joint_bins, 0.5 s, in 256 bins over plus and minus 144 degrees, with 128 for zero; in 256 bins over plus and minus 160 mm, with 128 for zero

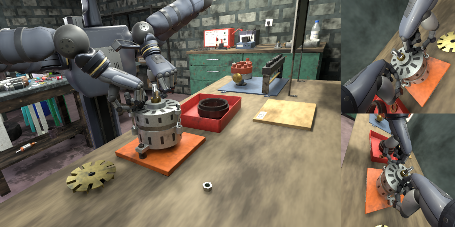R joints 104 49 -100 107 109 -53 -16, 500 -109 141, 0 0 -100, 34 94 0, 0, tips 18 37 105, 20 57 108, 7 44 69, -10 40 61, -21 40 56. L joints 121 23 -111 122 72 -70 97, 462 18 141, 0 1 -100, -99 11 0, 0, tips 17 -36 106, 18 -57 108, 6 -44 69, -10 -40 61, -21 -40 55. Torso joints 607. Camera 1002 -344 345, -75 55 -37, 62 78 -9

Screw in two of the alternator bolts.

138 125 118 139 98 125 190 0 129 129 128 128 128 128 128 128 124 128 129 125 127 129 125 126 137 127 125 140 150 79 1 128 128 128 128 128 128 128 128 123 128 127 126 127 127 125 128
